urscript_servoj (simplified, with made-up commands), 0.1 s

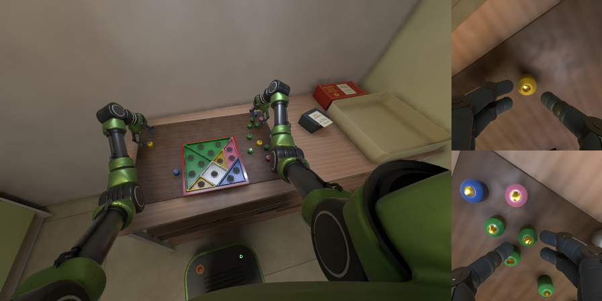R joints 18 45 63 31 -82 131, 741 -377 64, 0 0 -100, -84 -55 0, 32, tips 0 -25 145, 12 24 147, -12 23 147. L joints 6 42 70 29 -82 137, 744 242 67, 0 0 -100, 76 -65 0, 33, tips 0 26 145, 12 -24 146, -12 -24 146. Torso joints 517. Base. Camera 108 -19 714, 58 -15 -80, -25 -97 0
right: servoj([0.3148, 0.7852, 1.1001, 0.5345, -1.4225, 2.2921])
right: rq_move(191)
right: set_thumb([0.000, -0.025, 0.145])
right: set_index([0.012, 0.024, 0.147])
right: set_middle([-0.012, 0.023, 0.147])
left: servoj([0.1122, 0.7262, 1.2179, 0.4983, -1.4362, 2.3825])
left: rq_move(188)
left: set_thumb([0.000, 0.026, 0.145])
left: set_index([0.012, -0.024, 0.146])
left: set_middle([-0.012, -0.024, 0.146])
set_torso([0.517])
set_base([0.000, 0.000, 0.0000])

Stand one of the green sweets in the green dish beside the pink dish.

right: servoj([0.3175, 0.7839, 1.0877, 0.5518, -1.4268, 2.2525])
right: rq_move(188)
right: set_thumb([0.000, -0.026, 0.145])
right: set_middle([-0.012, 0.024, 0.146])
left: servoj([0.1122, 0.7263, 1.2163, 0.4984, -1.4349, 2.3818])
left: set_index([0.012, -0.025, 0.146])
set_base([0.000, 0.000, -0.0002])
